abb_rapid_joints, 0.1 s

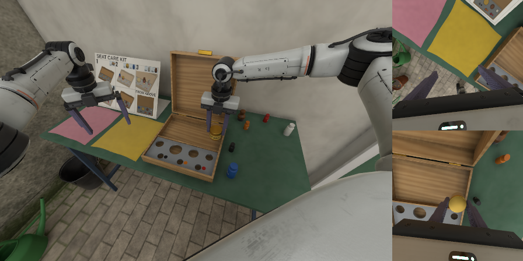R joints 104 48 -116 93 -81 75 -96, 495 -283 100, 0 0 -100, -67 -74 1, 53. L joints 90 -7 -74 11 74 -93 17, 648 115 149, 0 0 -100, 0 -100 0, 128. Torso joints 367. Base. Head -24 46. Camera 144 -33 537, 63 -28 -72, -41 -91 0
T_ROB_R: MoveAbsJ [104.0,47.9,-115.9,92.8,-81.2,74.7,-96.4], vmax, fine, tool0;
T_ROB_R: g_MoveTo 52.6;
T_ROB_L: MoveAbsJ [90.1,-6.8,-73.8,10.7,74.1,-93.0,17.1], vmax, fine, tool0;
T_ROB_L: g_MoveTo 128.0;
Set_torso [367.3];
Set_base [0.0,0.0,0.0];
Set_head [-24.0,46.1];

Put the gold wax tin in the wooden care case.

T_ROB_R: MoveAbsJ [103.4,40.3,-115.6,91.1,-79.5,73.3,-91.0], vmax, fine, tool0;
T_ROB_R: g_MoveTo 46.2;
T_ROB_L: MoveAbsJ [89.8,-5.8,-73.7,12.8,74.1,-93.3,18.1], vmax, fine, tool0;
Set_base [-0.2,0.1,0.0];
